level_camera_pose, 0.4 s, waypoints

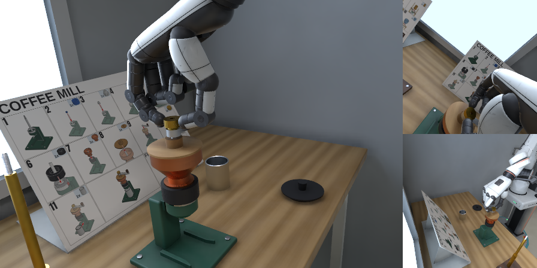R -54 158 459, -1 100 0, -85 -1 53, 14, tips 24 41 155, 25 89 156, 9 63 99, -14 59 88, -31 58 79. Base. Camera 1168, -3 35 94, 100 8 0
R486540365499600500415499553014t500500500i500500500m500500500r500500500l500500500 B500500500

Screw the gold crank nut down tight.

R486540365499600501415499553008t484505500i515495500m500500499
